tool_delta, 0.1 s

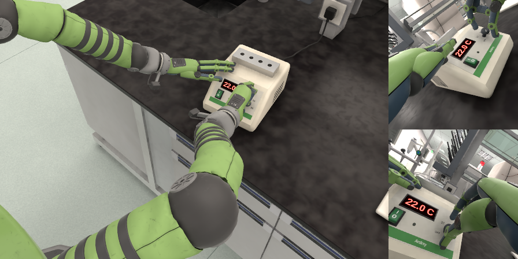R 155 781 713, 37 75 55, 45 -66 60, 23, tips 16 13 147, 15 67 144, 6 35 80. L 14 827 818, 38 91 15, -90 41 -18, 32, tips 63 -122 85, 27 -163 111, 4 -175 118. Camera 885, 0 79 62, 100 0 0

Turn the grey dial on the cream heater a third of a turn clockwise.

R500500500500500500497t499502500i500500500m500499500 L501504504498500500496i500503503m500504504
